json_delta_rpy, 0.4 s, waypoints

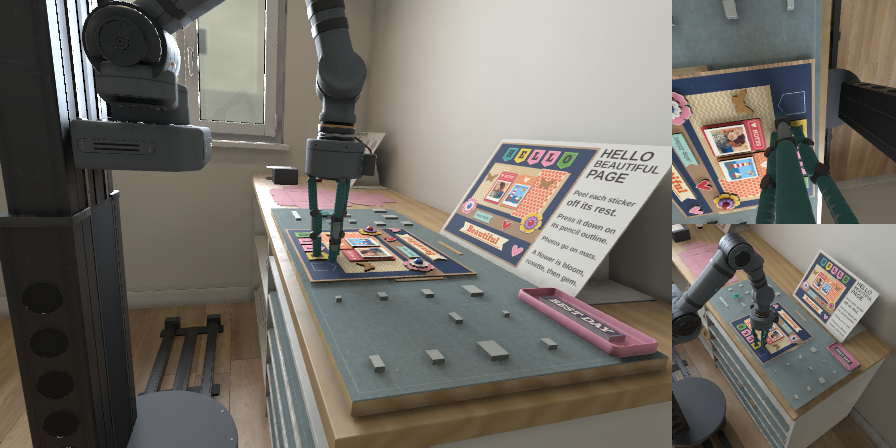R 380 -182 41, -1 -1 -100, -80 -60 1, 28. Base. Camera 220 -791 251, 26 93 -25, 97 -25 7

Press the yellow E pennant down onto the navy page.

{"arm": {"position": {"x": 1.7, "y": 4.8, "z": 21.6}, "rotation": {"roll": -0.2, "pitch": -0.4, "yaw": 5.5}}, "base": {"forward": 0.0, "left": 0.1, "turn_left": 0.0}}
